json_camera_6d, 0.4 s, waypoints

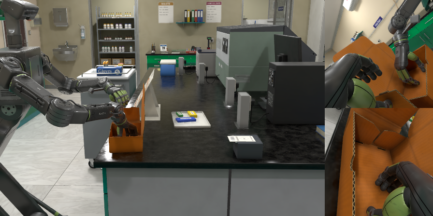R -183 172 1691, 0 97 25, 42 -23 88, 42, tips 15 17 124, 21 76 125, 4 72 125, -13 76 122, -28 78 110. L -224 -4 1822, 41 88 -25, -33 40 85, 51, tips 16 -14 125, 21 -81 125, 4 -80 125, -12 -80 122, -27 -83 110. Base. Camera 600, -1 -97 -25
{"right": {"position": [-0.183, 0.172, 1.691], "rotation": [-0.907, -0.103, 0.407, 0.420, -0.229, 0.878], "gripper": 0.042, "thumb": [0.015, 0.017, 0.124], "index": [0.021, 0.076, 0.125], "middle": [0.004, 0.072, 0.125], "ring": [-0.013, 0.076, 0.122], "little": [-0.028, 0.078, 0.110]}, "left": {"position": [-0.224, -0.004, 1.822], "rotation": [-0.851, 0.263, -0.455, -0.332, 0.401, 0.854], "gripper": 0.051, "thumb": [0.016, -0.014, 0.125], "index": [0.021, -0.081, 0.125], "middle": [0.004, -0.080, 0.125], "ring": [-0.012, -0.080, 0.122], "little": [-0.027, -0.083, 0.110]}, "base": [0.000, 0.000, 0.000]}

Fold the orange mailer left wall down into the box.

{"right": {"position": [-0.186, 0.187, 1.693], "rotation": [-0.909, -0.104, 0.403, 0.416, -0.223, 0.882], "gripper": 0.027, "thumb": [0.015, 0.027, 0.123], "index": [0.021, 0.074, 0.125], "middle": [0.004, 0.073, 0.125], "ring": [-0.013, 0.076, 0.122], "little": [-0.028, 0.078, 0.110]}, "left": {"position": [-0.225, -0.010, 1.905], "rotation": [-0.870, 0.253, -0.423, -0.307, 0.395, 0.866], "gripper": 0.052, "thumb": [0.016, -0.013, 0.125], "index": [0.021, -0.081, 0.125], "middle": [0.004, -0.081, 0.125], "ring": [-0.012, -0.081, 0.122], "little": [-0.027, -0.082, 0.109]}, "base": [0.000, 0.000, 0.000]}
